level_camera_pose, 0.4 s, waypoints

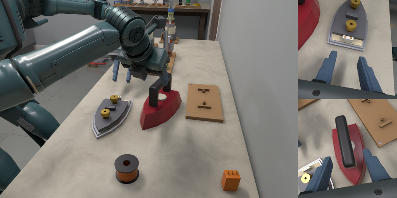R 15 268 558, 28 79 55, 89 0 -46, 55. L -94 339 705, -12 67 -73, -98 1 17, 38. Base. Camera 401, 0 51 86, 100 0 0
R504567390528579555589500454055 L477585426488567427402501517038 B500500500

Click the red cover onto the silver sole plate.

R508581398528579555589500455055 L477585426487567427402501518038
